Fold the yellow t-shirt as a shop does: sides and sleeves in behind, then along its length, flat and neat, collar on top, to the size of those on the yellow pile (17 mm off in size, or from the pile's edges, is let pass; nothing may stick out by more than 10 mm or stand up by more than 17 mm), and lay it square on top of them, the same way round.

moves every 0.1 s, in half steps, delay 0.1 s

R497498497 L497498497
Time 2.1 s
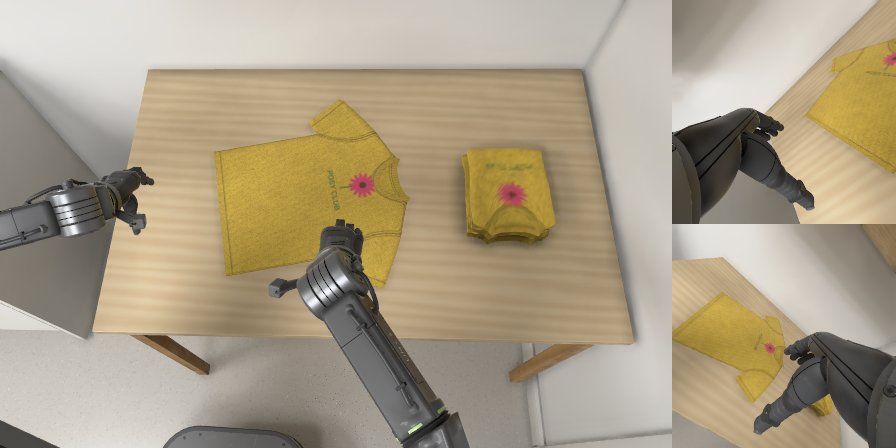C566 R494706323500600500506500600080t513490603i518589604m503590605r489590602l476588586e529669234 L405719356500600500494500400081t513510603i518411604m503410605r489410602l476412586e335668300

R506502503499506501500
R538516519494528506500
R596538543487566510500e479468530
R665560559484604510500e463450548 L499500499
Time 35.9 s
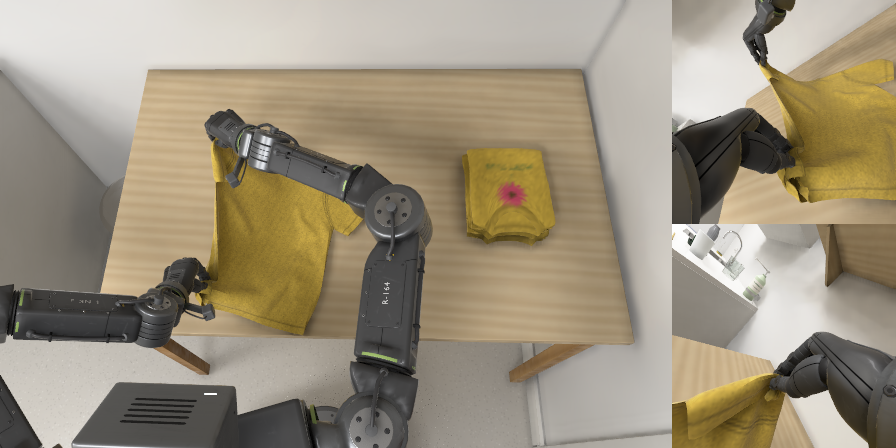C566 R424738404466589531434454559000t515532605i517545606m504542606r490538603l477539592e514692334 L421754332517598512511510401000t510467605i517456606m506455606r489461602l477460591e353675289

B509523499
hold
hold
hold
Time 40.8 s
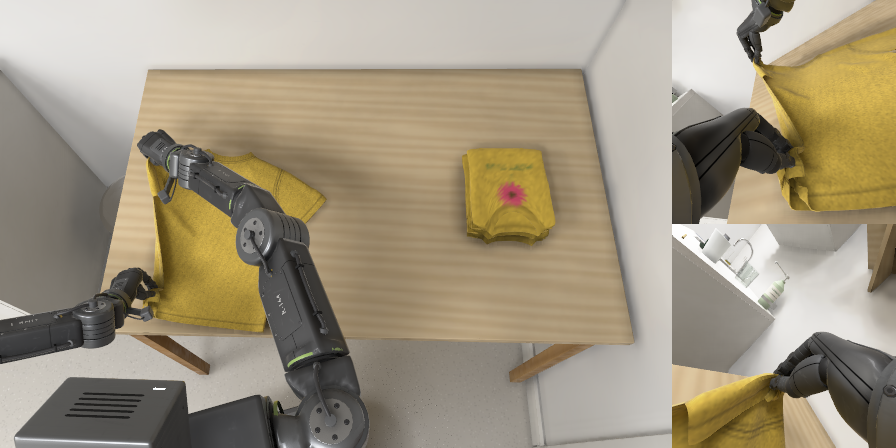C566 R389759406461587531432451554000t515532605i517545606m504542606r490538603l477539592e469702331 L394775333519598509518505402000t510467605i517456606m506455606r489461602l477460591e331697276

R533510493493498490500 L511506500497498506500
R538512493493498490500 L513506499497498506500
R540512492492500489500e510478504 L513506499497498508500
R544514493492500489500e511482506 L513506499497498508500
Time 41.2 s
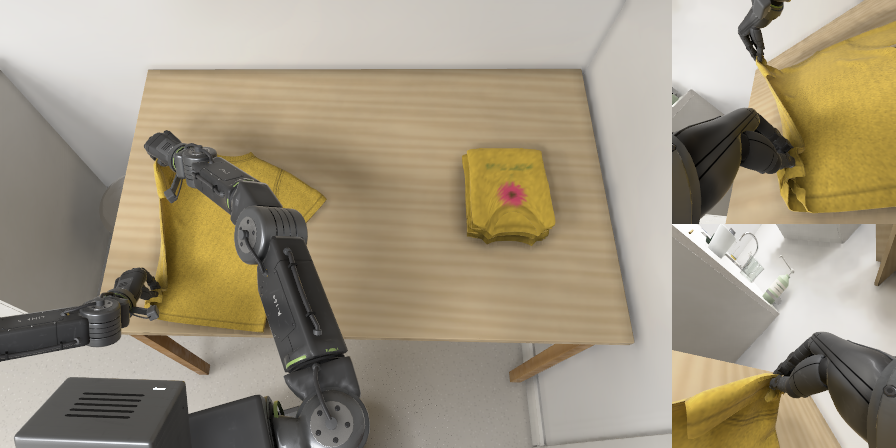C566 R394761406466590527429456555000t515532605i517545606m504541606r490538603l477539592e470698332 L395776333516598507519504402000t510467605i517456606m506455606r489461602l477460591e333697279

R545514492490500487500e514484506 L516506499497498508500e513502518
R548516492490498487500e518486504 L516506499497498506500e518504521
R551516492489498486500e518488507 L516504499497498506500e518498521
R554518492489498486500e521490507 L514506497497498506500
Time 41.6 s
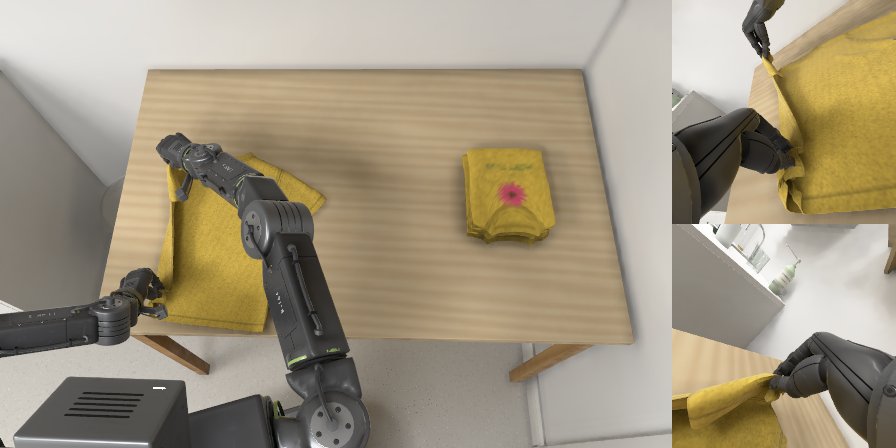C566 R401764405472593522426465557000t515532605i517545606m504541606r490538603l477539592e474696333 L397777333512599506520503402000t510467605i517456606m506455606r489461602l477460591e336698282

R555518493489498486500e520492506 L516504499496498507500
R555518493489498486500e521494504 L516504499496498507500
R552518493492498486500e520498506 L517502497499498507500
R550522493490498487500e518502504 L514504497499498507500
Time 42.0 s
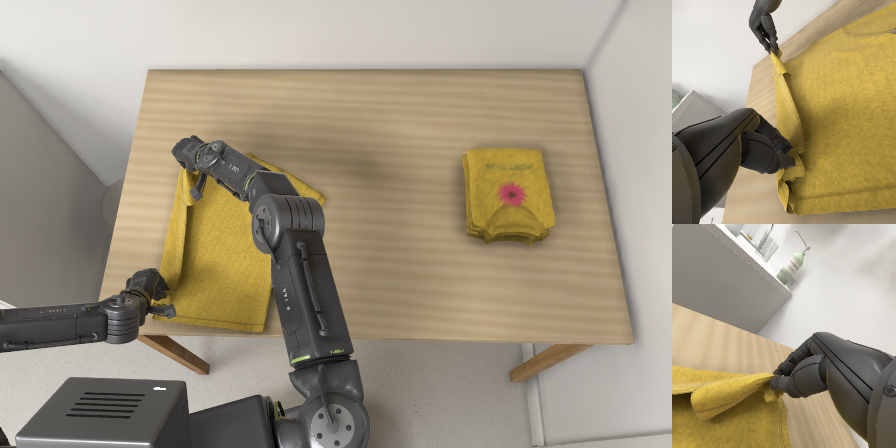C566 R410767404479597516423474558000t515532605i517545606m504541606r490538603l477539592e478694334 L399778333508600504521502402000t510467605i517456606m506455606r489461602l477460591e339698285

R547524493492500489500e514506503 L514504497497500506500
R545526495492500489500e513510504 L513506499497500506500
R542526495493500490500e511514503 L514506497497500506500
R540528495493500490500e510516501 L513506499497500506500e513504513
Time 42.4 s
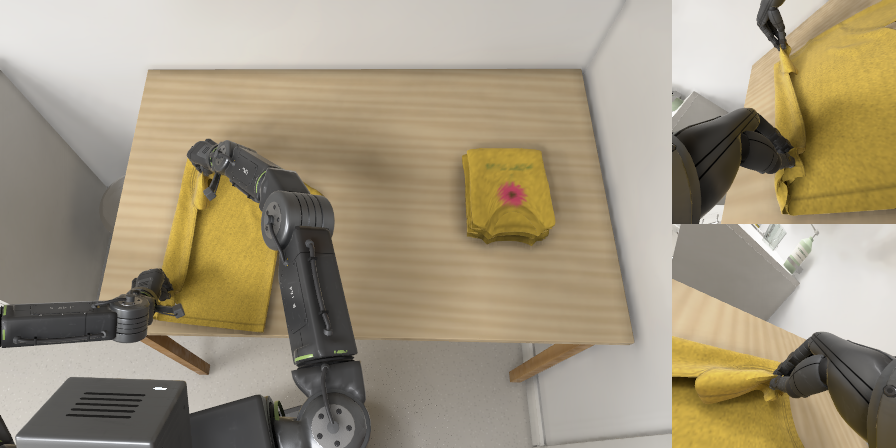C566 R418771403486598511421482559000t515532605i517545606m504541606r490538603l477539592e481694335 L401779333505600502521501402000t510467605i517456606m506455606r489461602l477460591e342698288

R537528495494500491500e508518500 L511504497497500506500e518504516
R534528495494500491500e504520501 L511504497497500506500
R530526493494500491500e510524501 L510504499
R525526495e508524500 L509504497499500504500
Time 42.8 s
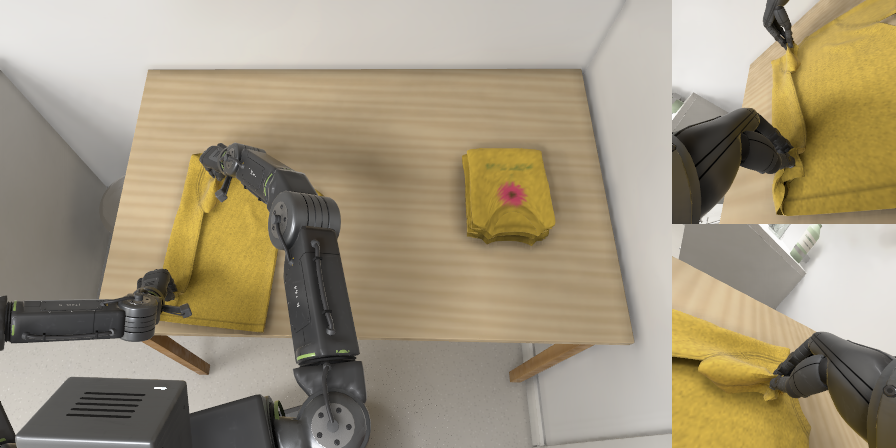C566 R424776403491599507421488560000t515532605i517545606m504541606r490538603l477539592e483697335 L403780333502600501521501402000t510467605i517456606m506455606r489461602l477460591e344698290

R524522496496500496500 L509504497499500504500
R517514497497500497500
hold
hold
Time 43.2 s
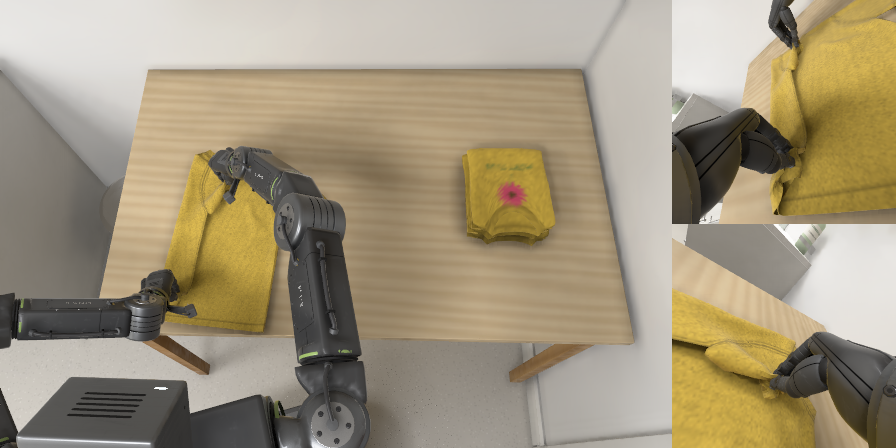C566 R427780402493600505420491560000t515532605i517545606m504541606r490538603l477539592e485699335 L404781333500600500521500402000t510467605i517456606m506455606r489461602l477460591e346699292

hold
hold
R497490497499500496500
R497480497496500493500
R494474500493502490500
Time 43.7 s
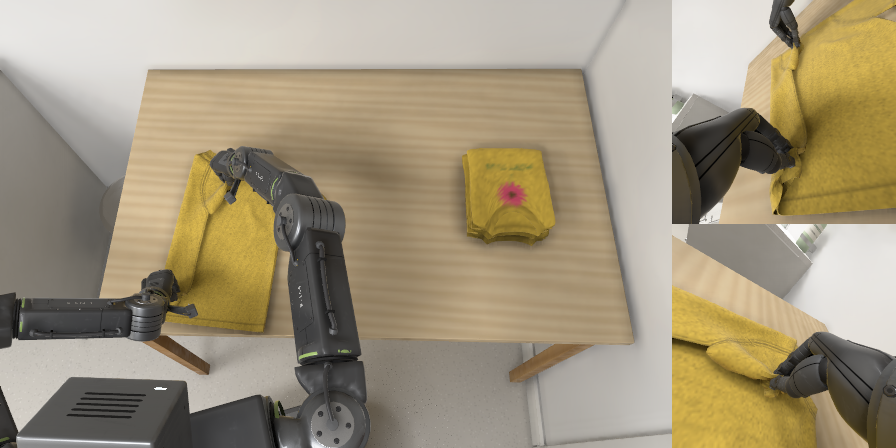C566 R427780402494600504420493560000t515532605i517545606m504541606r490538603l477539592e483698335 L404781333499600500521500402000t510467605i517456606m506455606r489461602l477460591e346699292

R492472500493502490500
R487480501494502491500
R484488501497502494500
R480498503500504497500e477530497
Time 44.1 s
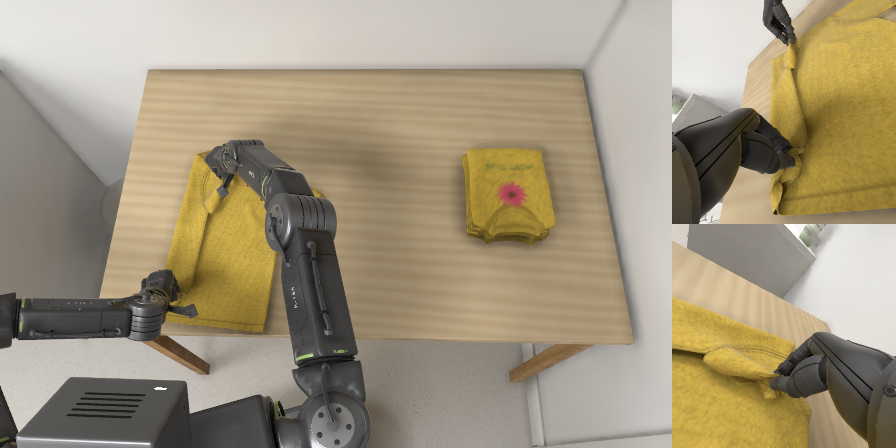C566 R426776403500600501421499561000t515532605i517545606m504541606r490538603l477539592e480697334 L404781333500600500521500402000t510467605i517456606m506455606r489461602l477460591e346699292

R473506504
R473510504500504500500
R475514503
R480514503501504501500
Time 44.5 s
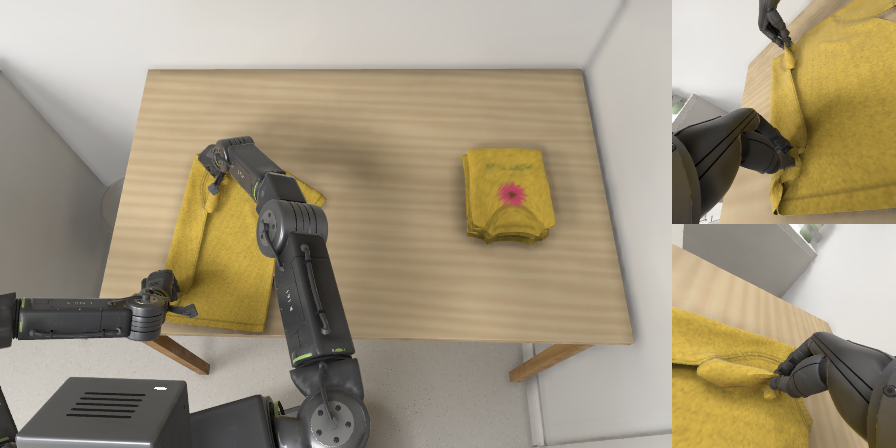C566 R421777404500600500422500562000t515532605i517545606m504541606r490538603l477539592e475703333 L404781333499600500521500402000t510467605i517456606m506455606r489461602l477460591e346699292

R484516501
R489514500503502503500
R492514497503502503500
R497510497
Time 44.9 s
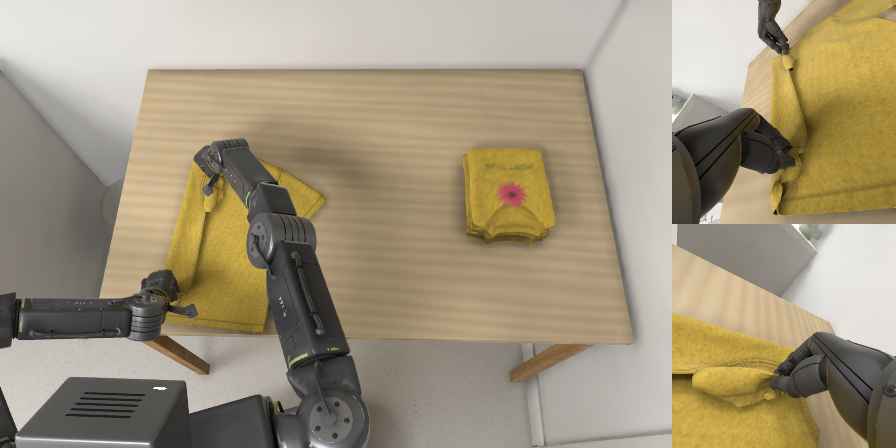C566 R418780405500600501423499563000t515532605i517545606m504541606r490538603l477539592e471709331 L404781333500600500521500402000t510467605i517456606m506455606r489461602l477460591e346699292

hold
hold
hold
hold
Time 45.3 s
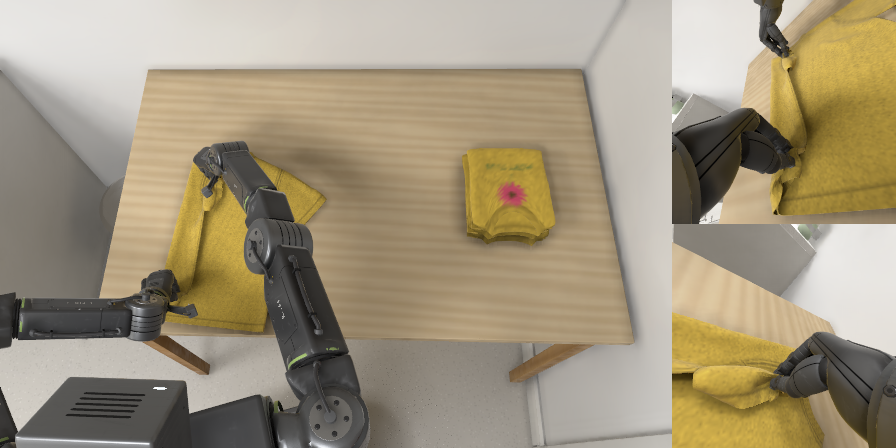C566 R418781405499600502423498564000t515532605i517545606m504541606r490538603l477539592e470711330 L404781333500600500521500402000t510467605i517456606m506455606r489461602l477460591e346699292

hold
R503490494
R504482493499500499500
R509476492497498497500
R511476492496498496500
R517478492496498496500
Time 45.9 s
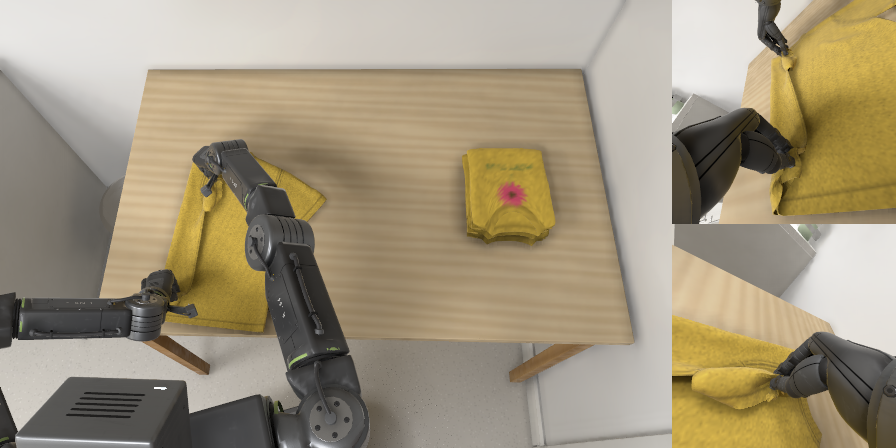C566 R418779405500600501423499563000t515532605i517545606m504541606r490538603l477539592e472706331 L404781333500600500521500402000t510467605i517456606m506455606r489461602l477460591e346699292

R518482490496498496500e517488509
R523488489494496494500e520492506
R527490490493496493500
R531492489493496493500
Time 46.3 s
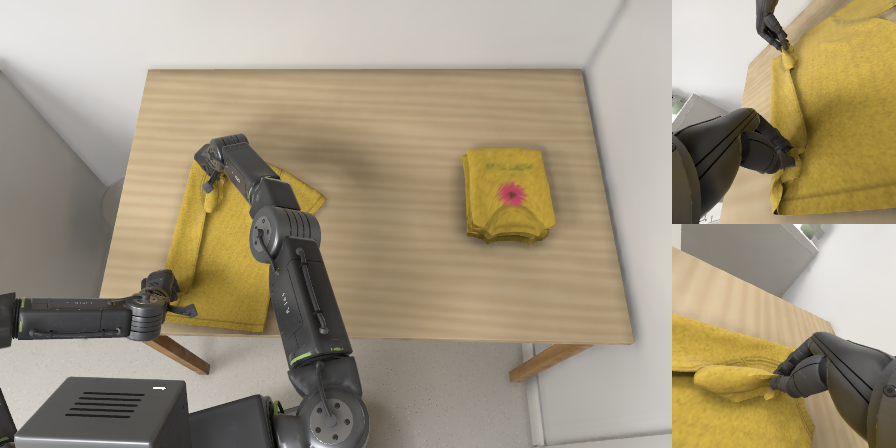C566 R421777404503600498422503562000t515532605i517545606m504541606r490538603l477539592e475703333 L404781333500600500521500402000t510467605i517456606m506455606r489461602l477460591e346699292

R534492489492496491500
R535494488493496490500
R531496489494496491500e517498503
R521496490
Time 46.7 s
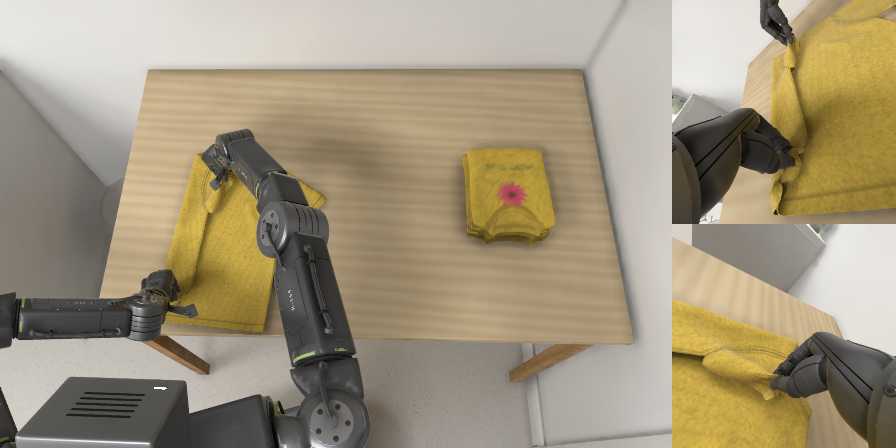C566 R427776402508600494421510560000t515532605i517545606m504541606r490538603l477539592e479701334 L404781333500600500521500402000t510467605i517456606m506455606r489461602l477460591e346699292

R513498493
R506498494499500499500
hold
hold
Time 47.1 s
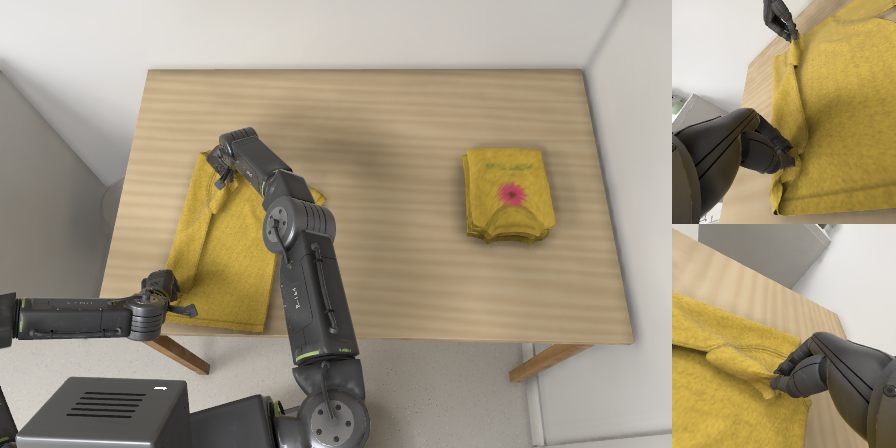C566 R429776402509599493420512559000t515532605i517545606m504541606r490538603l477539592e480701334 L404781333500600500521500402000t510467605i517456606m506455606r489461602l477460591e346699292

hold
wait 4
R500502494501500501500 L501500499
R499506496 L501502499
R496510499503500503500
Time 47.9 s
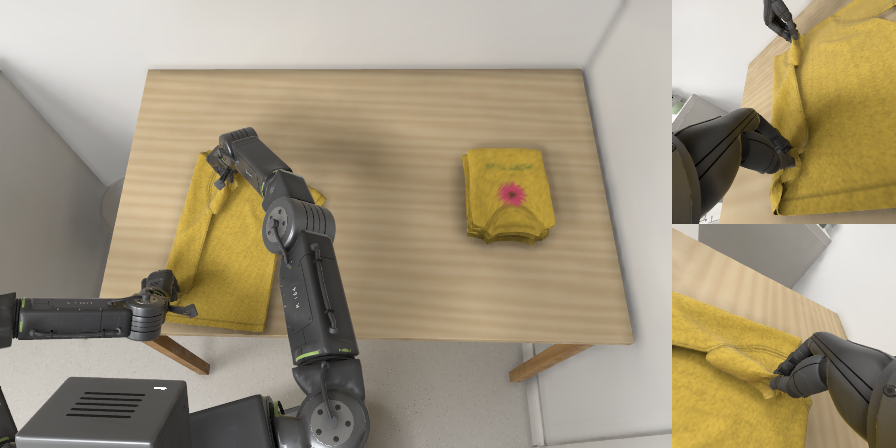C566 R429776402509599493420512559000t515532605i517545606m504541606r490538603l477539592e480701334 L404781333500600500521500402000t510467605i517456606m506455606r489461602l477460591e346699292

R493512499504500504500 L501502499
R492512500504500504500e497530494 L501502499
R492514497504500504500e499530496 L503504500
R493514499504500504500e494534497
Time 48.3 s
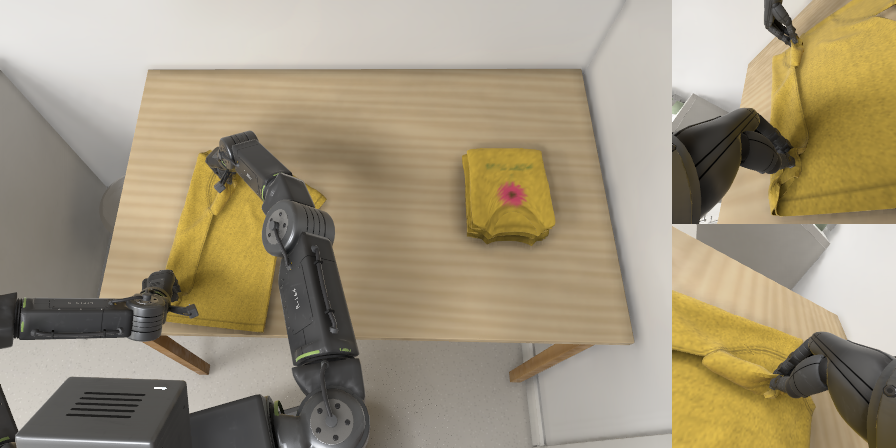C566 R427779402507600495420509560000t515532605i517545606m504541606r490538603l477539592e480704334 L404781333500600500521500402000t510467605i517456606m506455606r489461602l477460591e346699292

R493514499504500504500 L503504500
R493514499
R494512497503500503500 L501502499500498497500
hold
